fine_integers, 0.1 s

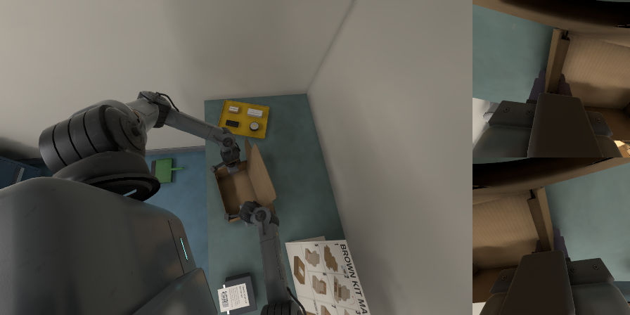R 257 89 824, 0 0 -100, -10 -99 0, 13. L 283 332 825, 0 -4 -100, -11 -99 4, 25. Base. Head 66 69. Camera 183 50 1778, 15 33 -93, 91 -41 0
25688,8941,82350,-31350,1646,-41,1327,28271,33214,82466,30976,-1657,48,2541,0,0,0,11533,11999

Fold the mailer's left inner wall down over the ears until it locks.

25590,8883,81677,-31373,1645,-6,78,28302,34359,82551,31430,-1666,63,63,-5,13,2,11512,11998
